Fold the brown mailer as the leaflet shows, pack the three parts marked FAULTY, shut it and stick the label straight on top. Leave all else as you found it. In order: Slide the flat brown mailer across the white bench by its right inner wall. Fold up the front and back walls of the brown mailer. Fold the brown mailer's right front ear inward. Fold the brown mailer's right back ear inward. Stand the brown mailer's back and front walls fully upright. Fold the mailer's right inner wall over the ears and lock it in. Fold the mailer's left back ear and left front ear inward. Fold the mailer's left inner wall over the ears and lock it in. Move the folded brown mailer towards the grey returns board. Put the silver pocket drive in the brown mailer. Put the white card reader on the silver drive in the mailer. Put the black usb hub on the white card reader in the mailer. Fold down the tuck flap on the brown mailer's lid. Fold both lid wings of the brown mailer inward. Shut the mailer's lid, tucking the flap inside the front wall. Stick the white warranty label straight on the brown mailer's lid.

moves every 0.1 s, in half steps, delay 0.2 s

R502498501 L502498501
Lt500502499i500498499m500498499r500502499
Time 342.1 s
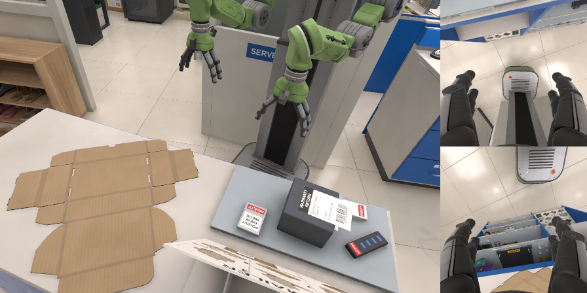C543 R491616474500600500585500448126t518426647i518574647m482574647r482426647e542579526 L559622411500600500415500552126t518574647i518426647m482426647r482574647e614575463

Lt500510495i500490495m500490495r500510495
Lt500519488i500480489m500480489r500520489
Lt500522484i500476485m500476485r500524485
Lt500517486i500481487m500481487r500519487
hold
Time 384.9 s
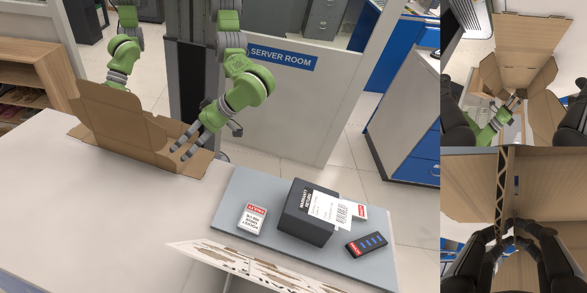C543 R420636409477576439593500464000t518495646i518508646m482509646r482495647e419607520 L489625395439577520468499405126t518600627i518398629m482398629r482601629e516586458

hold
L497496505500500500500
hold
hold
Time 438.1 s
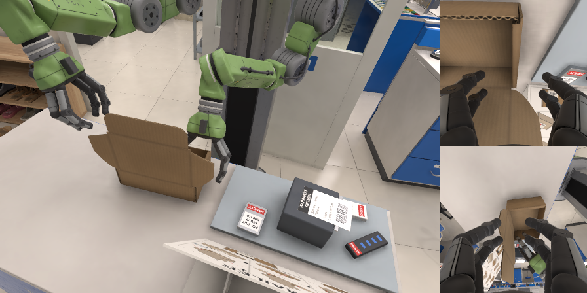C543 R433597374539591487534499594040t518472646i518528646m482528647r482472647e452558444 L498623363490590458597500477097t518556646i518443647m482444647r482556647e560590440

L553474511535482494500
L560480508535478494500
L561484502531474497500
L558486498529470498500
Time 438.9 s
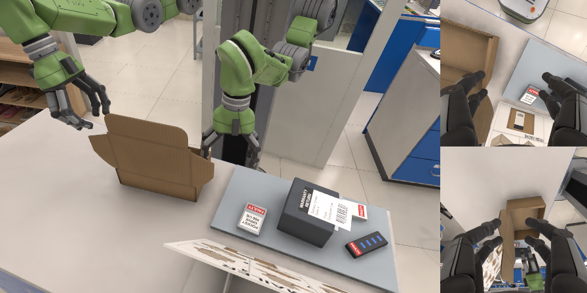C543 R433597374539591487534499594040t518472646i518528646m482528647r482472647e452558444 L518616363499600495599501511097t518556646i518443647m482444647r482556647e557580428

L526496473505462498500
L521498470503460499500
L517498468502460501500
L517498468500462500500
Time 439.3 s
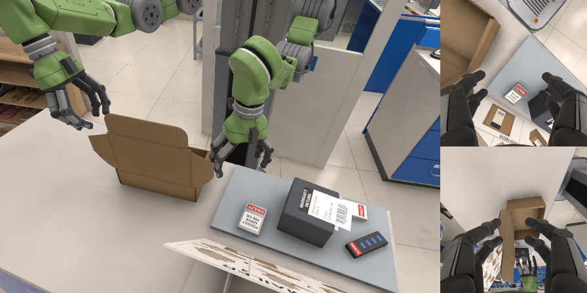C543 R433597374539591487534500594040t518472646i518528646m482528647r482472647e452558444 L523616357500600500591500542097t518556646i518443647m482444647r482556647e557579423

L517498468500462500500
L516498468500460500500
L516500468500460500500
L516500468498460499500
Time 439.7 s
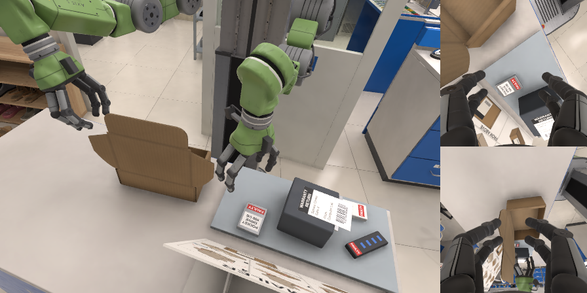C543 R433597374539591487534500594040t518472646i518528646m482528647r482472647e452558444 L526616350500600501575500566097t518556646i518443647m482444647r482556647e556579417

L517504468498462499500
L516508468498462499500
L516520468500460500500
L514532471499462502500
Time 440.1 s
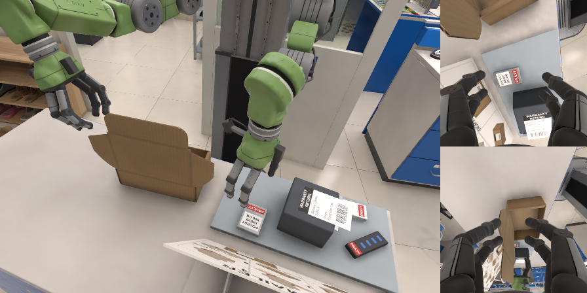C543 R433597374538591487534500594040t518472646i518528646m482528647r482472647e452558444 L529617343501600500557499582097t518556646i518443647m482444647r482556647e556579411

L510556482499476502500
L506570494
L504550502498498499500
hold
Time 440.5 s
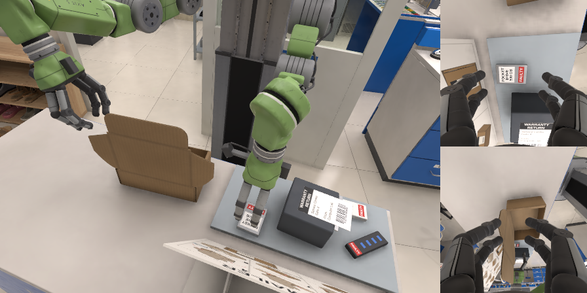C543 R434597373538591487534499594040t518472646i518528646m482528647r482472647e452558444 L531630339500600501541499591097t518556646i518443647m482444647r482556647e557583409

hold
L501498503
L500502500
L499518497500506500500
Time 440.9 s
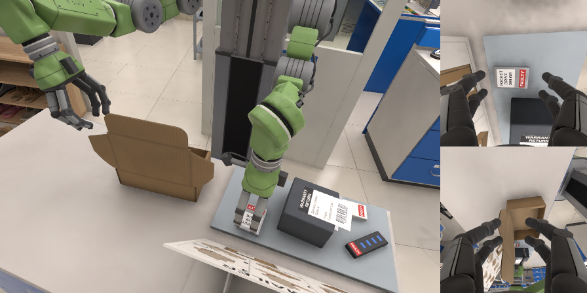C543 R434597374539591487534500594040t518472646i518528646m482528647r482472647e452558444 L531630339500600500541500591097t518556646i518443647m482444647r482556647e557583410

L498536495499512502500
L499542497
L502538501
L503522504
